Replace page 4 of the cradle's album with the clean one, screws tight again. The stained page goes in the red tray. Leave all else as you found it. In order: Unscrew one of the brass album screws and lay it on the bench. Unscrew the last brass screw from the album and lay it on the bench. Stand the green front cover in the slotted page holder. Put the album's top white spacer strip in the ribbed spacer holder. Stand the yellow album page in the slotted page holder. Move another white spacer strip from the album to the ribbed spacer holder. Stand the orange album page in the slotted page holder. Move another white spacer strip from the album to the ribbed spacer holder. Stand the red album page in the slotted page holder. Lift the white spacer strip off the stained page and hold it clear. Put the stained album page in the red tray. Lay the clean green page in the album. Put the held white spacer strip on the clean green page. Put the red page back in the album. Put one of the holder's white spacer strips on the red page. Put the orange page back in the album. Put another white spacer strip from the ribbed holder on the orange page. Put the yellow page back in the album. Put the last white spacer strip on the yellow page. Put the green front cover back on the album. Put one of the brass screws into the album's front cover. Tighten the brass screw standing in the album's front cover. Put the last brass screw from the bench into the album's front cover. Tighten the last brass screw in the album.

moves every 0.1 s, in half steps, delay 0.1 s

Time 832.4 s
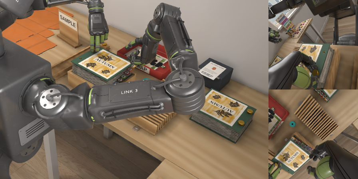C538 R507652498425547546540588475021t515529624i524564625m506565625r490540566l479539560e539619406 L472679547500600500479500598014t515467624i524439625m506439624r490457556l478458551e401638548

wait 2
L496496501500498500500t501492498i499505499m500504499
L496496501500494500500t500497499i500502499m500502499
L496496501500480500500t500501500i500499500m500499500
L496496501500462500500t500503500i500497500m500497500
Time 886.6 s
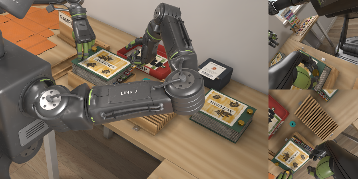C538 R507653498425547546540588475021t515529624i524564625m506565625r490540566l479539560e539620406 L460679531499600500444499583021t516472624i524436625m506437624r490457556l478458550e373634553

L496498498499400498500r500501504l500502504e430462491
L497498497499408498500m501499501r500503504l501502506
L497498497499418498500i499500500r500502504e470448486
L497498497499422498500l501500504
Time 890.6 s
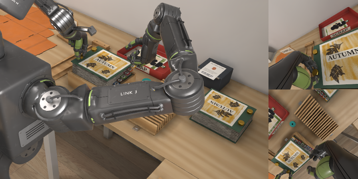C538 R507652498425547546540588475021t515529624i524564625m506565625r490540566l479539560e539620406 L460679530500600500447500415013t516467624i524439625m506441625r490460559l479461553e382601541

L497498497502602499500e407536523
L497498497499590498500
L496498498499578498500t500487496m500508497r499499499l500499499e447518505
L499498498500574500500
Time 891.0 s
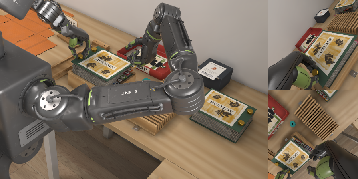C538 R507652498425547546540588475021t515529624i524564625m506565625r490540566l479539560e539620406 L459679530500600500408500460013t515467624i524439625m506440625r491459557l479460552e366607544

L499498498500570500500t501489496r499499499l500499499
L499496498497566500500m500508497r500498499e481564524
L499496498497568500500t501489497i498508498e490592532
L497498500498576501500i498507498m500507498e506604532
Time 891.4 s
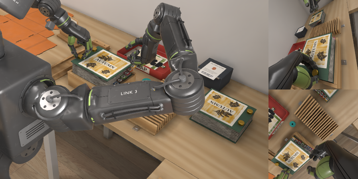C538 R507652498425547546540588475021t515529624i524564625m506565625r490540566l479539560e539620406 L460679531500600501401500511013t515468624i524440625m506440625r490458556l478458551e362619548

L497498500500582500500e529598525
L497498500500590500500t501489497m500506498
L498498501500600500500t500491498i499506498m500505498
L500498500500604500500t500494498i499505498m500504498
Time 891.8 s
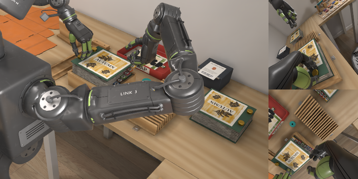C538 R507652498425547546540588475021t515529624i524564625m506565625r490540566l479539560e539620406 L460679531500600500433500574014t515468624i524439626m506441626r490457556l478458551e371634552

L500498500500604500500t500495498m500503498
L499496498502574499500t500496499i499504499r500500501l500500501e569502495
L499496498502532499500t500494499r500501502l500500502
Lt499489497i499506498m500504498
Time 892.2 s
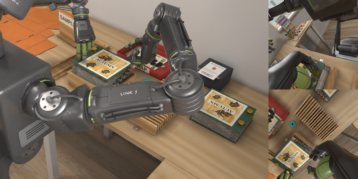C538 R507653498425547546540588475021t515529624i524564625m506565625r490540566l479539560e539621406 L460679531500600499478501598015t516469624i524439625m506441625r490457556l478458551e384637552

Lt500485495i498508497m500505498l501500500
Lt500488496i499507497r500499499l500500499
Lt500495499i499503499m500502499r500500499
L497498500500496500500t500501500i500499500m500499500l500500501
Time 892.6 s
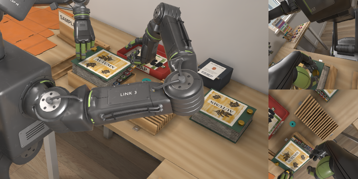C538 R507652498425547546540588475021t515529624i524564625m506565625r490540566l479539560e539621406 L460679531500600500479500598014t515469624i524439625m506441625r490457557l478458551e384636552

L497498500500484500500t500503500i500497500m500497500r500500501l500500501
L497498500500468500500t500505500i500495500m500495500
L497498500500442500500t500506500i500493500m500492500r500501502l501501502
L496500501500416500500t500503500i500495500m500494500r500502504l501502503e426488502
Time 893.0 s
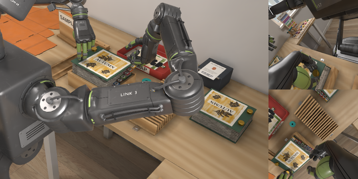C538 R507652498425547546540588475021t515529624i524564625m506565625r490540566l479539560e539621406 L460679531500600500448500586026t515475624i524433625m506434625r490458559l478459553e378636553

L494500499500404500500r500500504l500501502
L496498498500400500500r500500504l501502503e428464492
L496498495499406498500r500499503l501502503e447450487
L497496497499414498500r500500502
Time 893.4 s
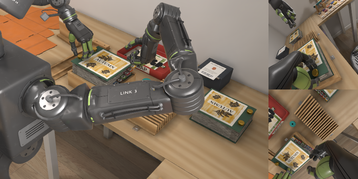C538 R507652498425547546540588475021t515529624i524564625m506565625r490540566l479539560e539620406 L459679531500600501408499539028t515475624i524432625m506432625r490459563l479461557e364629551

L497498497499422498500r500500502l500500502
L497498497500424500500
L499498498500422500500e515454490
L500498497500420500500r500501501l500499501
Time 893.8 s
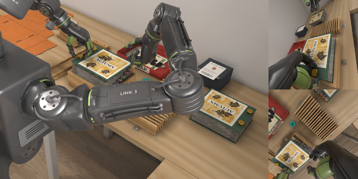C538 R507652498425547546540588475021t515529624i524564625m506565625r490540566l479539560e539620406 L459679530500600500401500483028t515475624i524432625m506432625r490459565l479462559e363620549

L500498497500414500500e549460493
L499498498499406498500
L500498500499400498500e588464487
L502498499498396501500
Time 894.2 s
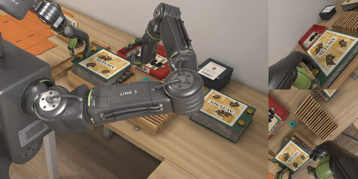C538 R507652498425547546540588475021t515529624i524564625m506565625r490540566l479539560e539620406 L459679530500600500441500419028t515475624i524432625m506432625r490460566l479461559e376612547

L500500497498394501500t501499500
L499500498500396500500e603480471
L499498498501394502500
L499498498500394503500e587484461
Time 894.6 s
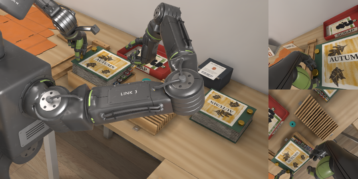C538 R507652498425547546540588475021t515529624i524564625m506565625r490540566l479539560e539620406 L460679531501600501504501400027t515474624i524432625m506432625r490460566l479461559e397608541

L497500497498396501500e573484460
L496498498498396501500e561490464
L497498500498396501500e553492466
L499500498498402501500e544486463
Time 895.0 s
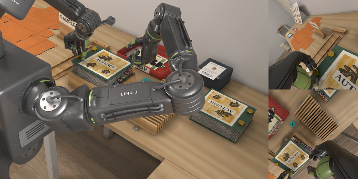C538 R507652498425547546540588475021t515529624i524564625m506565625r490540566l479539560e539620406 L460679530500600500572500431027t515474624i524432625m506432625r490460566l479461559e411605534

L499498498500438500500
Lt500501500
Le503496497
hold
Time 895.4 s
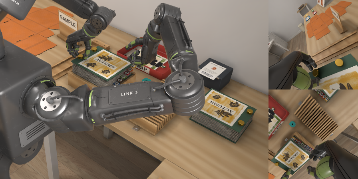C538 R507652498425547546540588475021t515529624i524564625m506565625r490540566l479539560e539620406 L460679530499600500589500453028t515475624i524432625m506432625r490460566l479461559e414603530

hold
Lt500495500i500504500m500504500
L500498500500502500500
L500498500500504500500i500504500m500504500
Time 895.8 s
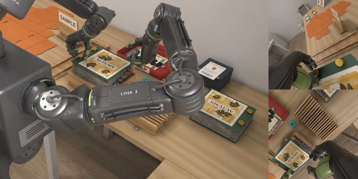C538 R507652498425547546540588475021t515529624i524564625m506565625r490540566l479539560e539620406 L460679530499600500588501452021t515471624i524435625m506436625r490460566l479461559e414603530

L497498500t500496500i500504500m500505500
L496498498500504497500t500496500i500504500
L497498500502506499500t500497500i500501500m500501500
L497498500500518500500t500492498i499503499m500502499r500500498l500500498
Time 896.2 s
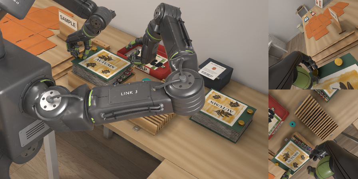C538 R507652498425547546540588475021t515529624i524564625m506565625r490540566l479539560e539620406 L460679530500600500586500450016t515469625i524437625m506439625r490460566l479461559e414603530

L497498500500536500500t501487495i499506498m500504497r500500497l501500497
L496500501500566500500t501486495m500505497
L496498501500590500500t501486495i499509497m500507497r500500497l501499497
L496498498500602500500m500506498r500500497e446478514
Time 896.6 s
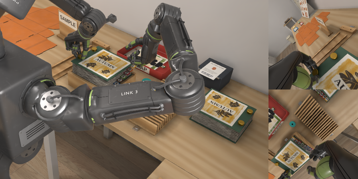C538 R507652498425547546540588475021t515529624i524564625m506565625r490540566l479539560e539620406 L460679530499600500556500417014t516467624i524438625m506440624r490460562l479461556e408600532

L497498500502602499500t500486496l500500498
L497498500500602500500i498508498r500500497l500500498
L497498500500602500500l500500498e416504534
L497498500499604498500
